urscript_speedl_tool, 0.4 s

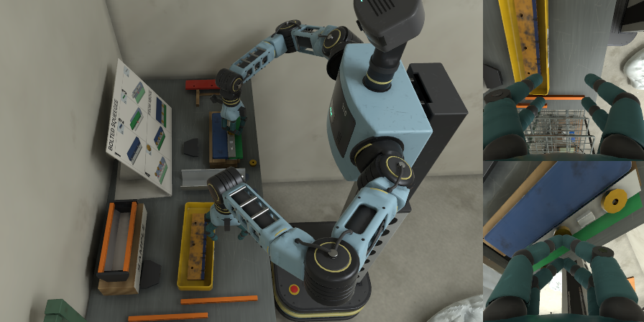R -14 1048 941, 8 100 -4, 55 -1 83, 0, tips 18 -6 130, 19 4 131, -19 5 131, -19 -5 130. L -30 949 486, 0 100 0, 100 0 5, 54, tips 19 35 131, 19 -35 131, -19 -35 130, -19 34 131. Base. Camera 1125, 1 80 61, 100 -1 0

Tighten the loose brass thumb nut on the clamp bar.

speedl(in_tool([0.012, -0.030, -0.001, 0.19, 0.00, 1.87]), a=5) # right
rq_move(255) # right
set_thumb([0.000, 0.000, 0.000]) # right
set_index([0.000, 0.000, 0.000]) # right
set_middle([0.000, 0.000, 0.000]) # right
set_ring([0.000, 0.000, 0.000]) # right
speedl(in_tool([0.000, -0.001, 0.001, 0.00, 0.00, 0.00]), a=5) # left
rq_move(131) # left
set_thumb([0.000, 0.000, 0.000]) # left
set_index([0.000, 0.000, 0.000]) # left
set_middle([0.000, 0.000, 0.000]) # left
set_ring([0.000, 0.000, 0.000]) # left
set_base([0.000, 0.000, 0.000])
